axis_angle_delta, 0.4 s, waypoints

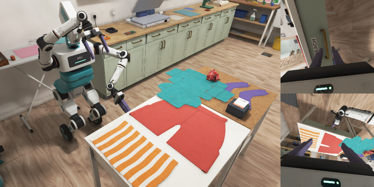R 492 -18 530, 52 9 -85, -18 98 0, 128. L 665 81 60, 86 1 -50, -50 0 -86, 38. Base. Camera 1545 -697 1099, -57 58 -59, 70 71 3

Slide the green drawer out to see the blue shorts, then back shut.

right position: 0.0 0.0 0.1; rotation: 0.09 0.52 -0.85 0.1
left position: 1.3 0.0 -0.7
